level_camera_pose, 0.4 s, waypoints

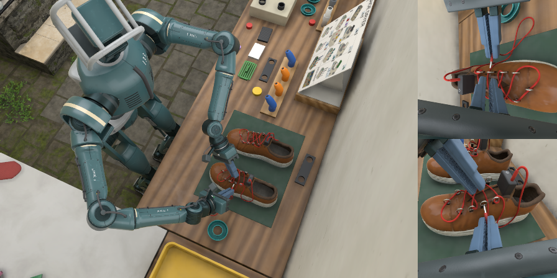R 53 1301 385, 63 56 53, 77 -39 -51, 4. L 71 1271 448, 40 70 -60, -50 71 49, 8. Base. Camera 1392, -2 90 43, 100 2 0
R513825346563556553577461449004 L518818362540570440450571549008 B500500500

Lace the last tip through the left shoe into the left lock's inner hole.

R513826346563556553577461449000 L518818362540569440450571549009
